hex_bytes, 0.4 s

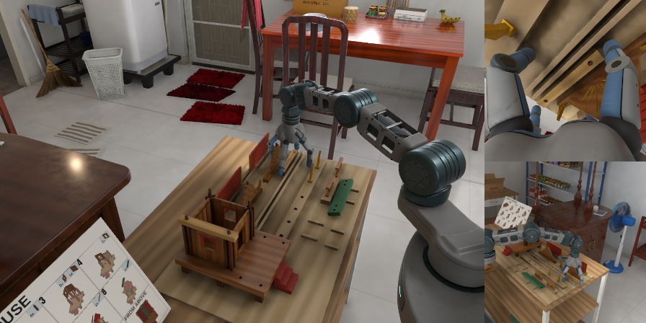R 161 838 1229, 0 100 0, -90 0 43, 124, tips 0 -79 157, 94 0 157, 0 64 158, -94 0 157. Base. Camera 870, -1 57 82, 100 2 0

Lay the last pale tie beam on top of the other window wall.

7FA7FF82E8008008003AB8008008007EB80080480080080081B800804800800800
